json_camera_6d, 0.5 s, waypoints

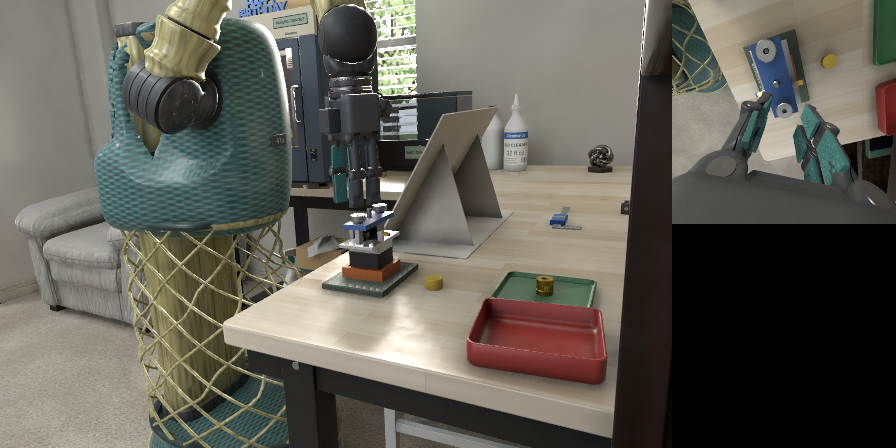R 32 -50 792, 6 97 23, 45 18 -87, 40. Camera 1054, -6 -97 -23
{"arm": {"position": [0.032, -0.050, 0.792], "rotation": [0.890, -0.156, 0.429, 0.453, 0.175, -0.874], "gripper": 0.040}}

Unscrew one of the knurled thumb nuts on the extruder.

{"arm": {"position": [0.034, -0.026, 0.798], "rotation": [0.889, -0.156, 0.430, 0.453, 0.175, -0.874], "gripper": 0.030}}
